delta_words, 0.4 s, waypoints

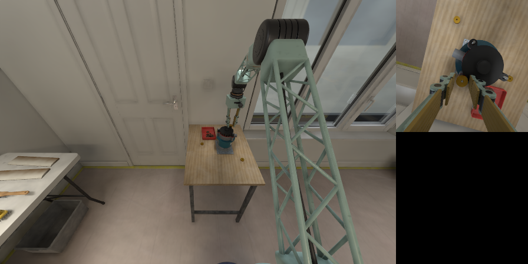R 273 613 897, 0 100 0, -99 0 -14, 37. Base. Camera 830, 0 61 79, 100 0 0

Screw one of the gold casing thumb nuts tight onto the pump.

R right 0 ccw 30 B500500500
